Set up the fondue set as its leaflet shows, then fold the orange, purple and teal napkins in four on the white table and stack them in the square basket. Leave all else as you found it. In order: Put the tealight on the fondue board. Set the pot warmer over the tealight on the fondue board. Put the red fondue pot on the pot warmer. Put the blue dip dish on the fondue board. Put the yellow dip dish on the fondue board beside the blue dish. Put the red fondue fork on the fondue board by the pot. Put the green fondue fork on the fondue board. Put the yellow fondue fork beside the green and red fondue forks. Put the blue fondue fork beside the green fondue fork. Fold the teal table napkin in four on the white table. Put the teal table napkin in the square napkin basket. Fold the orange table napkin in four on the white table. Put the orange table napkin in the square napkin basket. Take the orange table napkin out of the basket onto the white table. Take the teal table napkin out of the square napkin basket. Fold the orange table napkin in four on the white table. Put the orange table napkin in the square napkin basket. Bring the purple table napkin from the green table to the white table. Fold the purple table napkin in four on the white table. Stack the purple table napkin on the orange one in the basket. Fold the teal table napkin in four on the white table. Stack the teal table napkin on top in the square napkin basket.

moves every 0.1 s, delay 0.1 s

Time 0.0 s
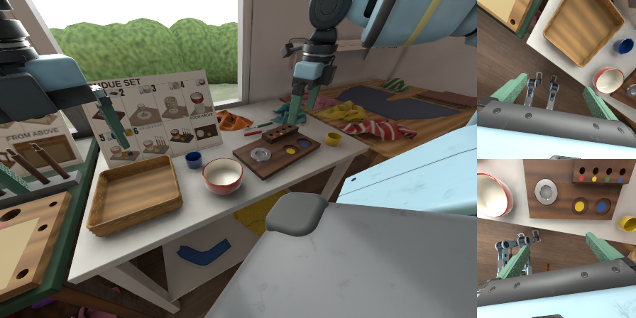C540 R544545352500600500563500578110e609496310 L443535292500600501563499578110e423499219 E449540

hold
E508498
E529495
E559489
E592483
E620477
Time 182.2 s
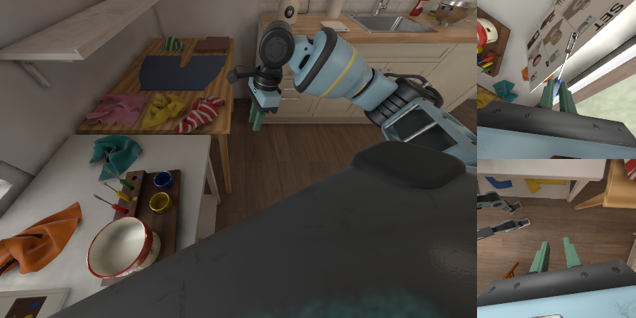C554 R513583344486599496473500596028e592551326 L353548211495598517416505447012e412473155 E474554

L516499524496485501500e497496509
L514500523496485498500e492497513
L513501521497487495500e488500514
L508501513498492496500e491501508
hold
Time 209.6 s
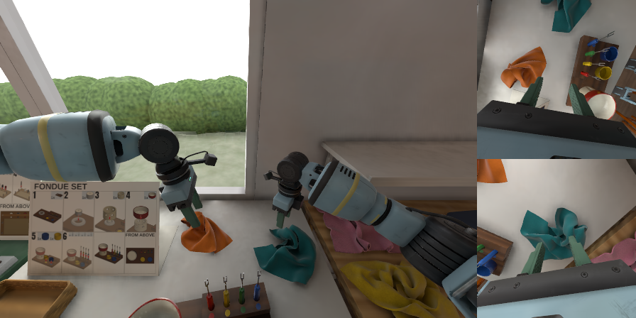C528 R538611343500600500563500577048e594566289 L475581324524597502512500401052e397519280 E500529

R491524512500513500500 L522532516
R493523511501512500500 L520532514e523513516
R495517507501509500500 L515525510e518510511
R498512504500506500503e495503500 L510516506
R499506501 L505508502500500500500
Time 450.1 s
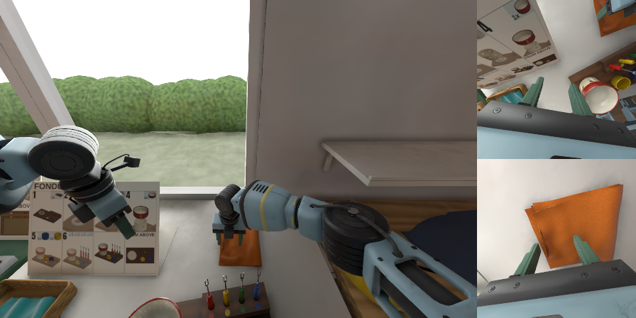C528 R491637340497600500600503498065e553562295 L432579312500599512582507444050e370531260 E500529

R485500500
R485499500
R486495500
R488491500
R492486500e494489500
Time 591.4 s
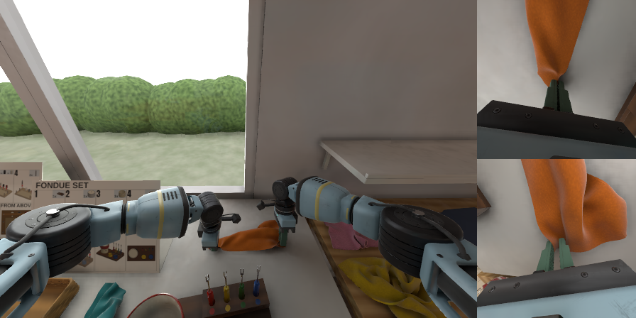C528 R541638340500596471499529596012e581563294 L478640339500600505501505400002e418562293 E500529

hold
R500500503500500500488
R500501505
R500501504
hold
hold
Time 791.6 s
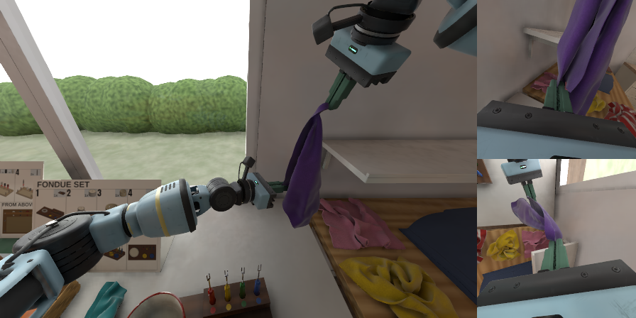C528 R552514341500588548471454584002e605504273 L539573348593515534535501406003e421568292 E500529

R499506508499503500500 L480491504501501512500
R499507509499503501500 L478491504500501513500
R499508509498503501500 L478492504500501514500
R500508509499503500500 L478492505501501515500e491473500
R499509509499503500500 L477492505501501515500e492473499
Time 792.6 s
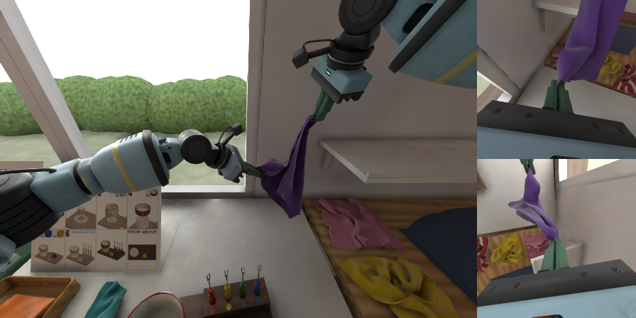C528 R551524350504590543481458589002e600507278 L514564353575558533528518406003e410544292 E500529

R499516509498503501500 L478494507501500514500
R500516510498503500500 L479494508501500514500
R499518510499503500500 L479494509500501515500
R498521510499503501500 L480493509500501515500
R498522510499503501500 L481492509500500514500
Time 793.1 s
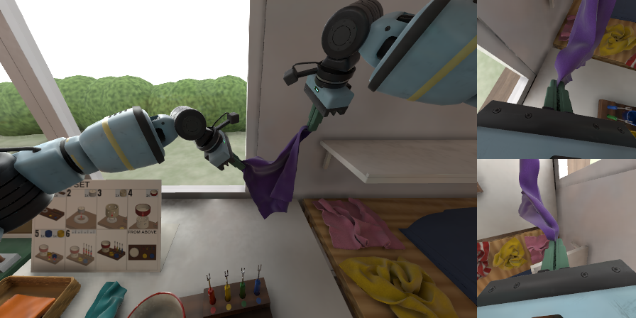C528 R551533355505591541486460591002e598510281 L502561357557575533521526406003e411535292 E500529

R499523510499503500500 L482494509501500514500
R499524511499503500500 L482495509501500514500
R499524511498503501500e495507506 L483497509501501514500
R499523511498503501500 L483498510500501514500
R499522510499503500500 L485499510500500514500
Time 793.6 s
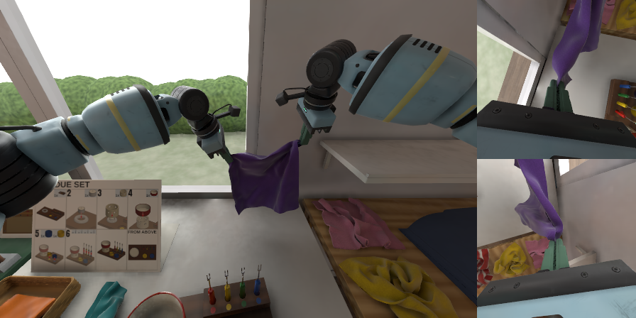C528 R550545361506593537492463593002e596516284 L493558362537587533512531406003e417527292 E500529

R499523511499503500500 L486500509501500514500e517488500
R500522511499503501500 L486500509501500514500e518488501
R500521511499503501500 L487500509501500514500e518490500
R500515508 L491499507501500511500
R500512505499502500500 L494501504500500507500
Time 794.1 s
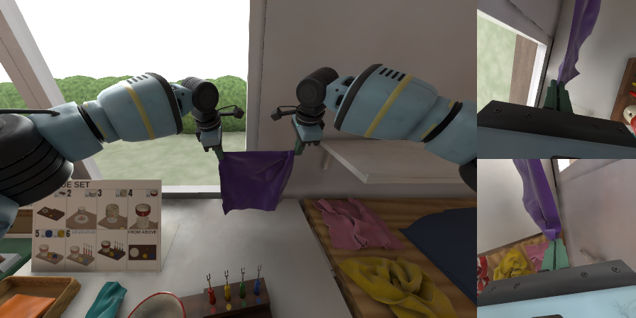C528 R549557367507593535497465594002e593521288 L486558367514593534504534406003e426522292 E500529

R500505503 L497499502500500504500
hold
L499500500
hold
hold
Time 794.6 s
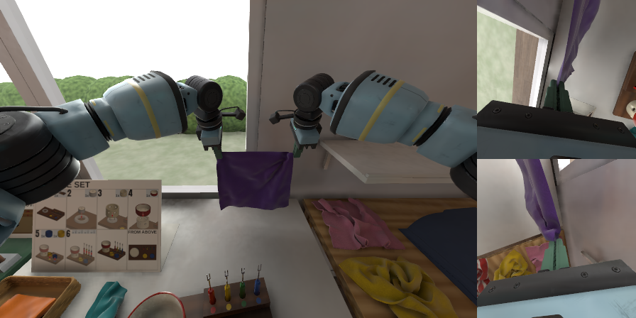C528 R549559368508594534498466594002e591523289 L484558367509594534502534406003e429521292 E500529

hold
hold
hold
hold
hold
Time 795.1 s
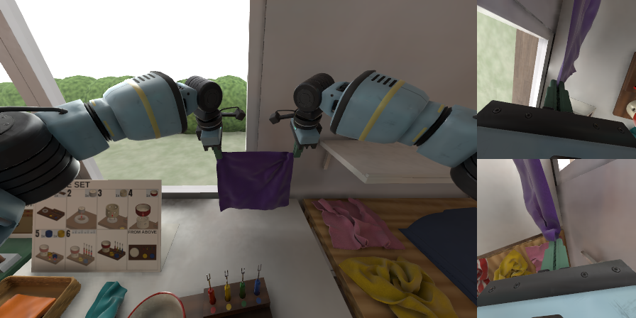C528 R549559368508594534498466594002e591522289 L484558367509594534502534406003e429521292 E500529

hold
hold
hold
hold
hold
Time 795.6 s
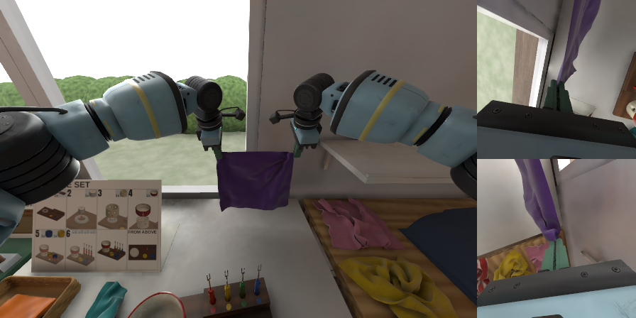C528 R549559368508594534498466594002e591522289 L484558367509594534502534406003e429521292 E500529

hold
hold
hold
hold
hold
hold
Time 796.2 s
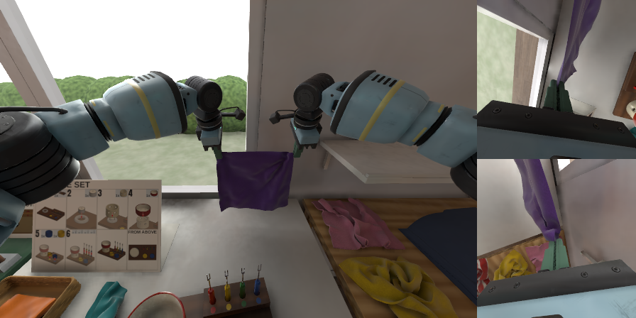C528 R549559368508594534498466594002e591522289 L484558367509594534502534406003e429521292 E500529

hold
R500501500 L500501500
R500506503 L500505503
R500512505 L500511505
R500518506 L500518506
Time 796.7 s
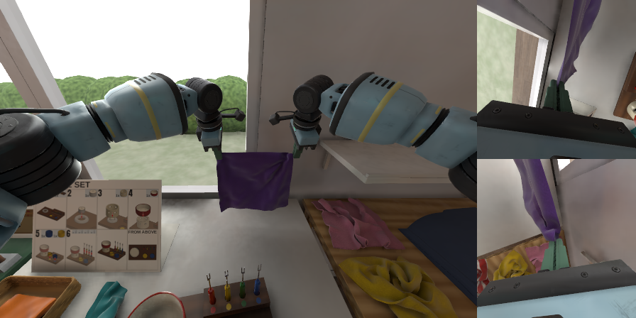C528 R549560368508594534498466594002e591523289 L484559368509594534502534406003e429521293 E500529

R501521503 L499521503
R500520495 L499520494
R500516486499500500500 L499515486499500500500
R500513479498500500500 L499512479
R501510478498500500500 L500510477498501500500
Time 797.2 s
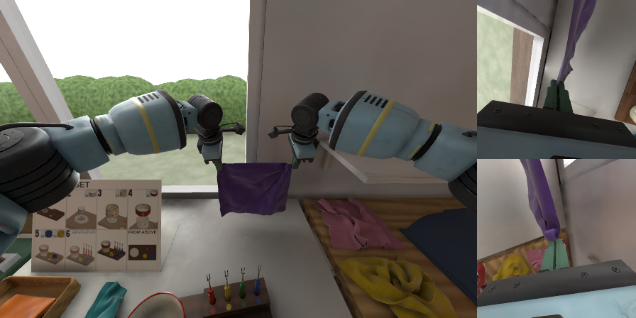C528 R549570366508594534498466594002e594528289 L484569366509594533502533406003e426526293 E500529

R501509477498500500500e515499493 L500509477e485497497
R500509477498500500500 L499509477498500500500
R500509476497500500500 L499508477498500500500
R500509476497501500500 L500508476497500500500
R501508477497501500500 L500508477497500500500
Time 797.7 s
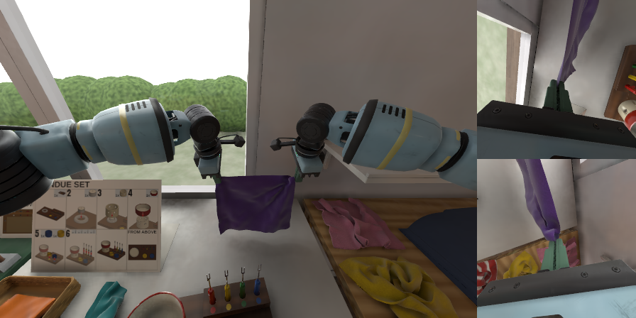C528 R549575353508595530498470595002e602528286 L484574353510595531502531405003e417525291 E500529

R501508477497500500500 L500508476497500500500
R500508477497500500500 L499508477497500500500e490498497
R500509477497500500500 L499509477497500500500
R500510477497500500500 L499509477497500500500
R500512478497500500500e508501495 L500511477497500500500
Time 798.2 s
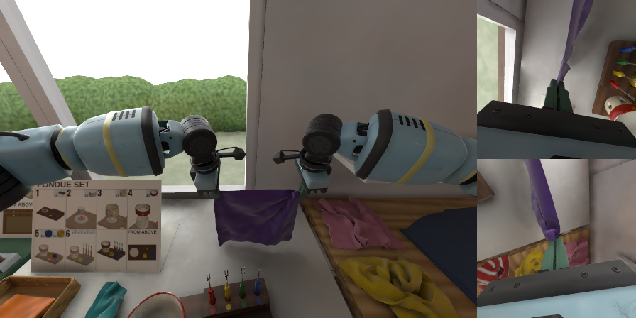C528 R549580341507596526499474597002e608530283 L484579340510596526502526403003e412525290 E500529

R500514479497500499500 L500513479497500500500
R501515480497500499500 L500515480497500500500
R500516481497500500500 L500516481497501500500
R500517482497501500500 L499517482497501500500
R500518483497501500500 L499518483497500500500
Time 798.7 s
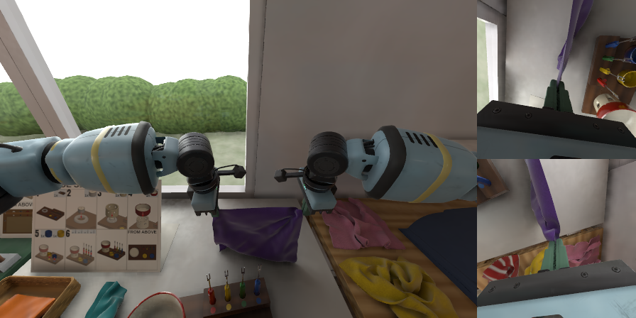C528 R549587330508597521498479598002e612532280 L484586329510597521501521402003e408528289 E500529

R500519484497500500500 L499519484497500500500e498504500
R501520485497500500500 L500520485497500500500
R501520487497500500500 L500519486497500500500
R500516491497500500500 L500516490
R500510495 L500510494499500500500
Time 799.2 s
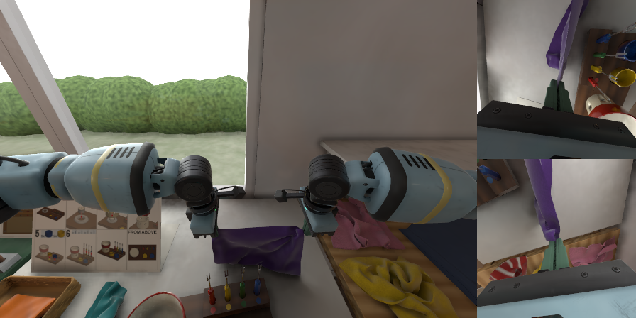C528 R549598322508598516499484599002e615537279 L484597321510598516501516401003e406532289 E500529

R500505497 L500505497499500500500
hold
hold
hold
hold
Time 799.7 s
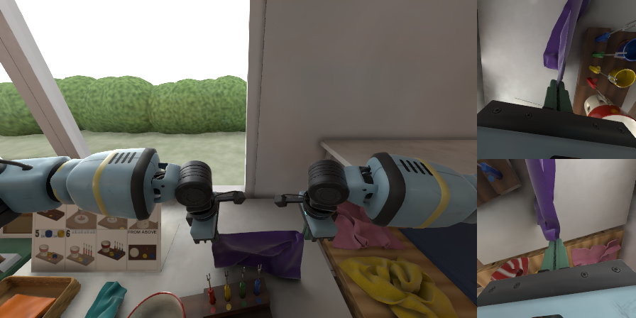C528 R549600321508599515499485599002e615538279 L484599320510598515501515401003e406533289 E500529

hold
hold
hold
hold
hold
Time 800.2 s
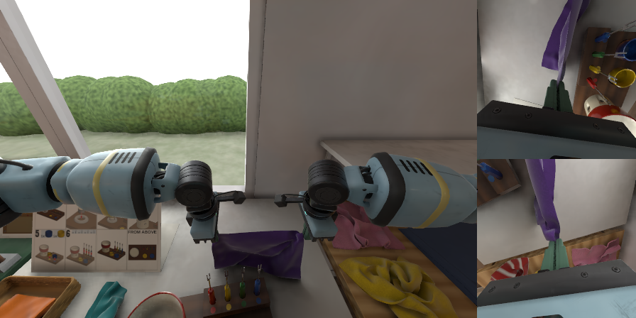C528 R549600321508599515499485599002e615538279 L484598320510598515501515401003e406533289 E500529

hold
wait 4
R501493501500500498500 L499493501
R501486503501501496500 L499484503501500500500
R500478505502501495500e491485504 L500477506502500500500
R500474507502500493500e488480505 L500474508502500501500
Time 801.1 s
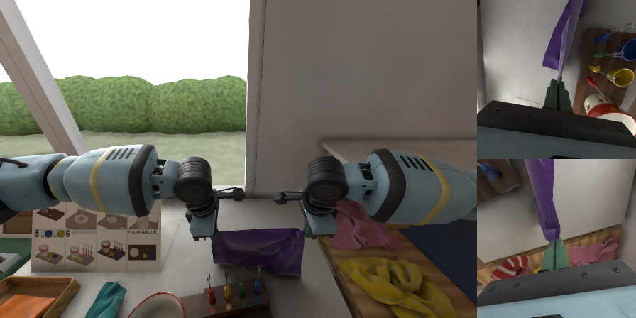C528 R550597321510598516499484599002e614537280 L484595321510598516501516401003e406532289 E500529

R501473510502500492500 L500472510502500501500
R501475512502501493500 L500472511502500500500
R501475514502501493500 L500473514502500500500e502487498
R500476515503501492500 L499475516503500500500e504487497
R500477518503500492500 L499475519503500500500e504489498
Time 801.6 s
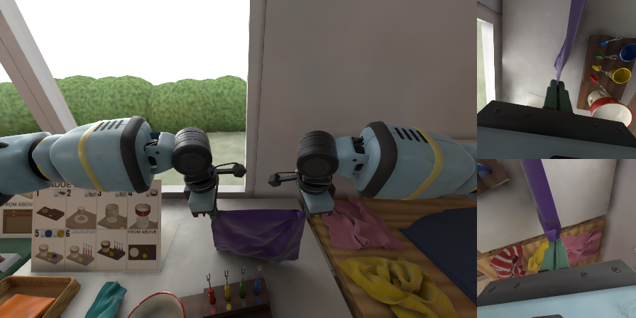C528 R550583327522596519498481598002e607528283 L484581326510598519501519402003e407526288 E500529

R501480520503500492500 L499478520503500500500e506493500
R501480522504501493500 L500479522504499500500e507492500
R501480524504501493500 L500479524504499500500
R501485525503500493500 L500483526503500500500
R501488527504500493500 L500487528503500500500
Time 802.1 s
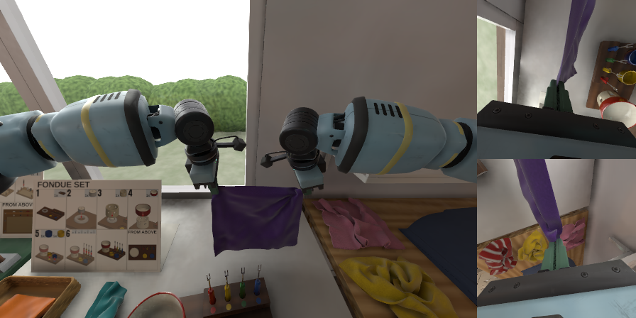C528 R550572338535590525495475597002e598522286 L484569338510596525502525403003e411521288 E500529

R501491529504500493500 L500491529504500501500
R502495530504500494500 L499494529504500501500
R502497531504500495500 L499497529504500500500
R501498531503500496500 L499498530504499500500e513502504
R501499531503500496500 L499499530503499500500e515502504
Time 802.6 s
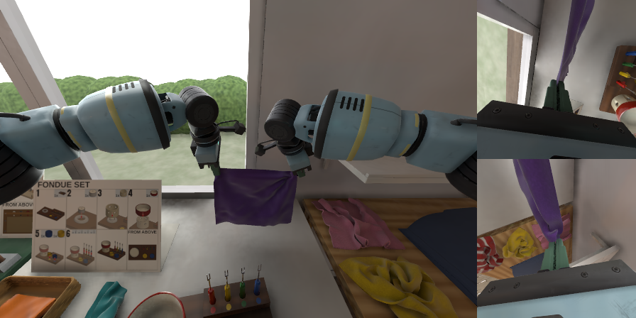C528 R550567351544585530493471595002e587521290 L484564351510595530501530405003e418521290 E500529

R501499531504500496500 L499498529503500500500e516502504
R501500531503500496500e476504505 L499500528503500500500
R502500530503500496500 L500499527504500500500
R502499524503500497500 L499499522
R501502516502499498500 L499501514
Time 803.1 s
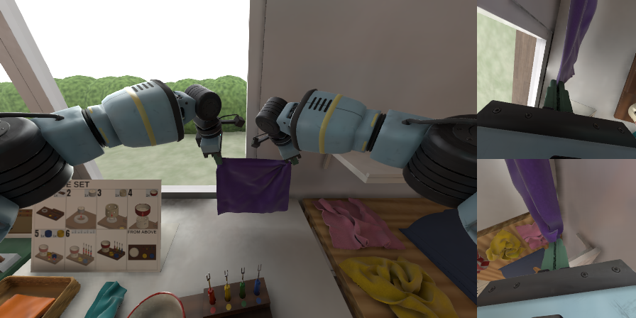C528 R550566368549580533491467594002e574522293 L484563366510593535502535406003e427522292 E500529

R501500508 L499500507501499501500
hold
R502501500
hold
hold
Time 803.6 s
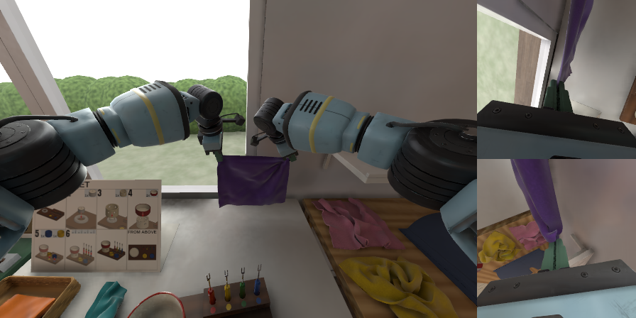C528 R550566373551579536489465593002e570524294 L484563371510593537502537407003e430524293 E500529

hold
hold
hold
hold
hold
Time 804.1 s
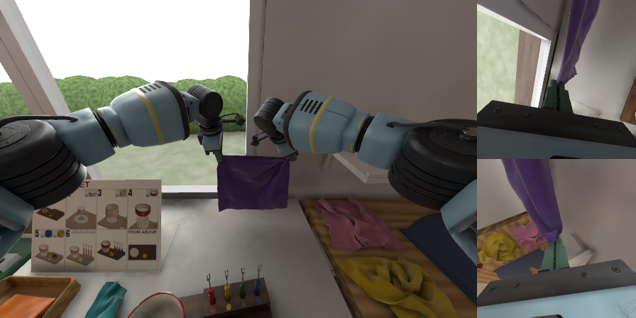C528 R550566373551579536489465593002e571524294 L484563371510592537502537407003e430524293 E500529

hold
hold
hold
hold
hold
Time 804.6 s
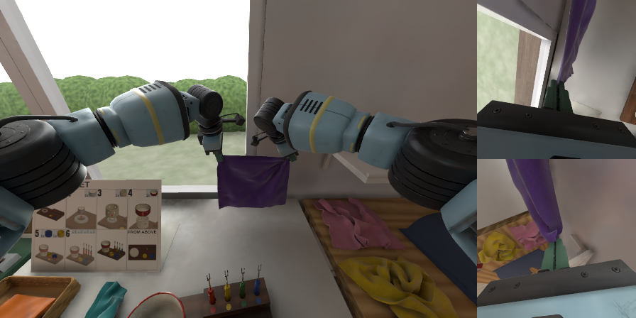C528 R550566373551579536489465593002e571524294 L484563371510592537502537407003e430524293 E500529

hold
hold
hold
hold
hold
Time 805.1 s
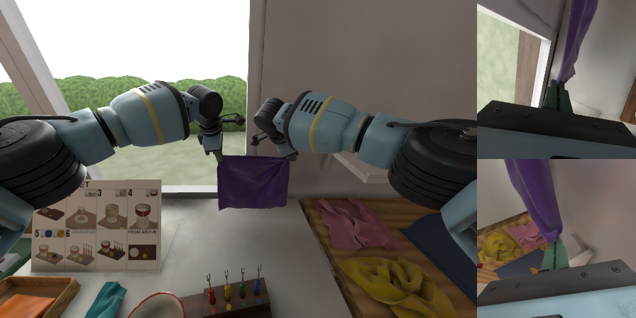C528 R550566373550579536489465593002e571524294 L484563371510592537502537407003e430524293 E500529

hold
hold
hold
hold
hold
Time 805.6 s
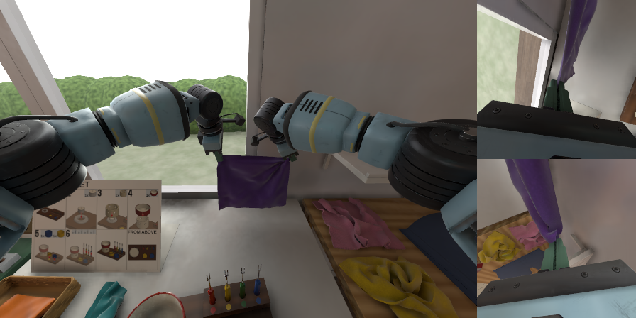C528 R550566373550579536489465593002e571524294 L484563371510592537502537407003e430524293 E500529

hold
R501507501 L499503500
R501514501 L500506501
R501520502 L500510501500500500500
R501523502 L500512500
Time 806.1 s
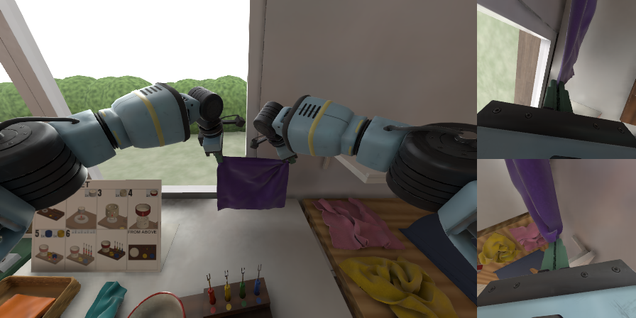C528 R549569374551579536489465593002e571525294 L485564372510592537502537407003e430524293 E500529

R501524501 L499513500
R501525500 L499514500
R502525500 L499516500
R502525500e500510503 L499517499
R502524497e503508502 L499518496
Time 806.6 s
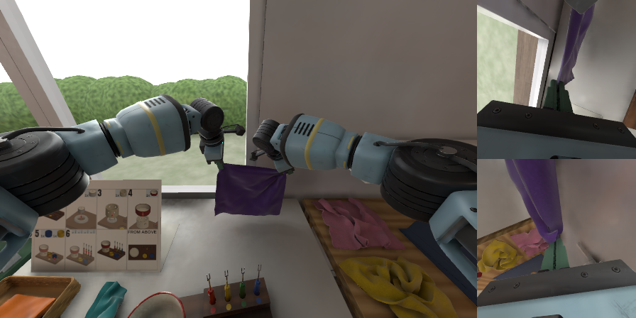C528 R549581374551579536489465593002e571531295 L485572371510592537502537407003e429527294 E500529

R501522493499501500500e504507501 L498518492499500500500
R502520487498501500500 L498518487498500500500
R502516483498501500500 L499515483498500500500
R502514480497501500500 L499513479497500500500e486499497
R502512478497501499500 L499510478497500500500
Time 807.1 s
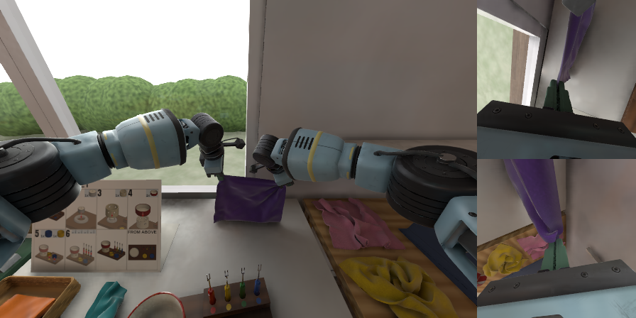C528 R549591368551579533490467594002e575534295 L485580365510593534502534406003e424531294 E500529

R502511477497501499500 L498509477497499501500
R502510478496502500500 L498509477496500501500
R502512478496502500500 L498511478496500500500
R502515479497502500500 L498513480496500500500
R502517480497501500500e507503499 L498515481497500500500
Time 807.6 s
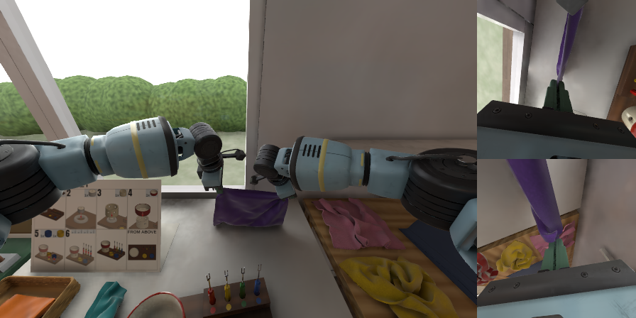C528 R549596356551581528492472596002e580535295 L485585354510595529502529404003e418531293 E500529

R502518482496501500500 L499516481497500500500
R502518482496501500500 L499516482497500501500
R502520482497501500500 L498518482496500501500
R502519483497501500500 L498517482496500500500
R502519483496502499500 L498518482496500500500
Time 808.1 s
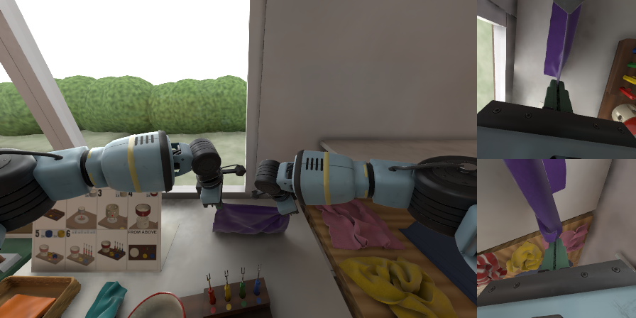C528 R549605347551583523493477597002e584538294 L485594344510597523501523403003e414534292 E500529

R502519483496502499500 L498518483497500500500e495503499
R502519483497501500500 L498518484497500501500e495505499
R502520482496501500500 L499517483496500501500e495506499
R502518483496502500500 L499516483496500500500
R502515487497501499500 L499513486497500500500
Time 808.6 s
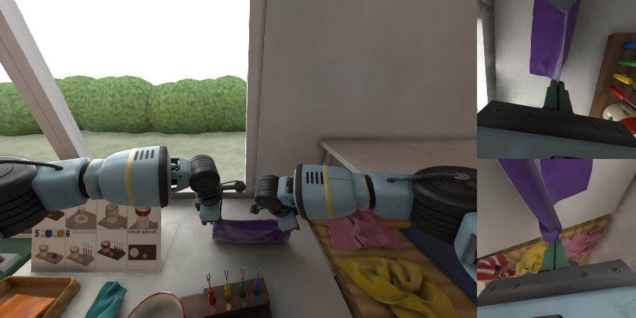C528 R549614338551584517495483598002e586542294 L485603336510598517501517402003e412537292 E500529

R501510491498501499500 L498509491
R501506495 L498505495
L499502498499500501500
R502502499
hold
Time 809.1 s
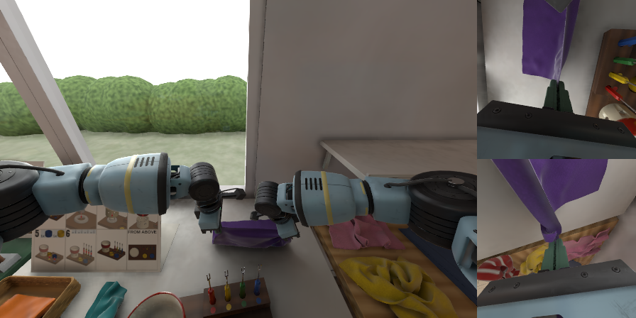C528 R549617335552584515496486599002e586545294 L485606333510598515501515401003e411539292 E500529

hold
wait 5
R503501495499498501500 L500501496
R505501491498496502500 L502501492
R508500488496495503500 L505500488
R509500486495494503500e517493494 L506499486499500500500
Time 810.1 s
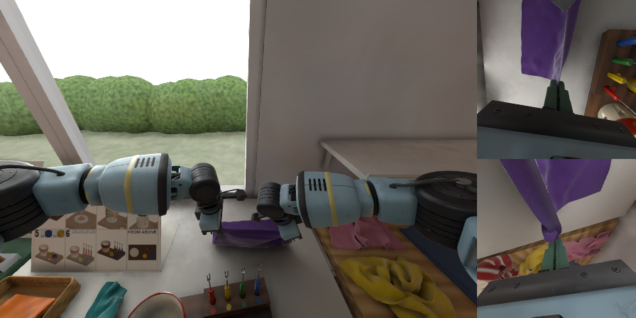C528 R550617334550585515493487599002e588544293 L486606331510598515501515401003e411539292 E500529

R509500484495493504500e519494493 L506500485
R508501483495493504500 L506500485
R508501484495493504500 L506500485
R508500484495493504500 L506500485499500500500
R507500484495493504500 L506500484e505497501
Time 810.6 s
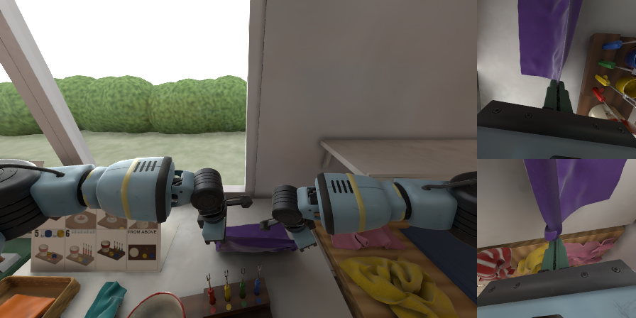C528 R554616326542590514481494598002e598542290 L489606324510598514501514401003e412538292 E500529

R507500484496493504500 L506500485498500500500e505497501
R506500487497494504500 L504500489e504498501
R504500491497496503500 L502501492
R502500495498498501500 L501501495
L500500498
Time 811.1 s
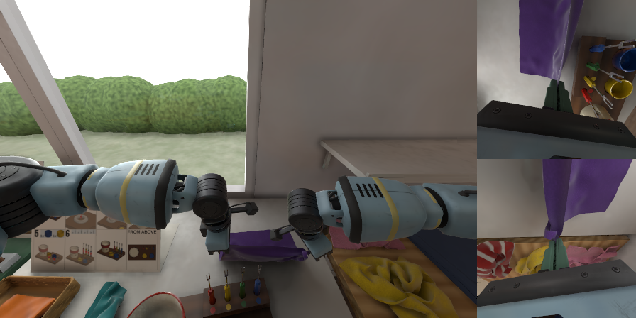C528 R557616319534593512471498596002e607541285 L492606318510599512501512401003e413537293 E500529

hold
hold
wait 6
R499502504499499501500 L498502504499500501500
R498502509498497502500 L496505509498500501500
R496503514497496504500 L495508513497500500500
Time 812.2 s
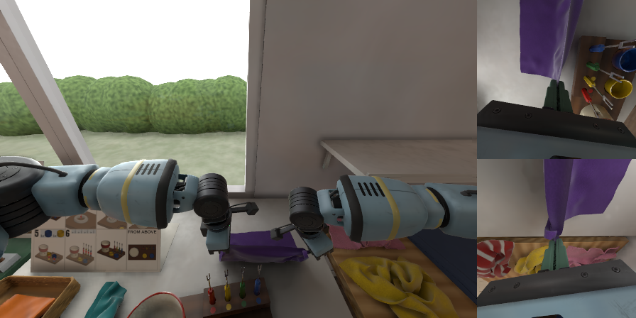C528 R557615320533594512469499595002e607541285 L492606319510599511501511401003e414537293 E500529

R495504517496496505500 L495510516497500500500
R495505517496495505500 L495510518497500501500
R495506517496495505500 L495511517497500501500
R495506517496495505500 L495512517497500500500
R494507517497495504500 L494513516497500500500
